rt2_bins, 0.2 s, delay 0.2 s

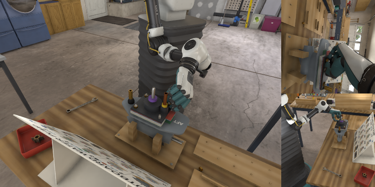R 463 -355 197, -18 -69 -70, 97 -25 -1, 5, tips 17 32 106, 18 62 108, 7 43 70, -10 40 62, -21 40 56. Base. Camera 781 -631 562, -70 38 -61, 47 88 1

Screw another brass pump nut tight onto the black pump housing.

0 129 129 128 127 127 182 242 128 129 128 128 127 128 128 128 130 128 128 130 128 128 131 128 128 128
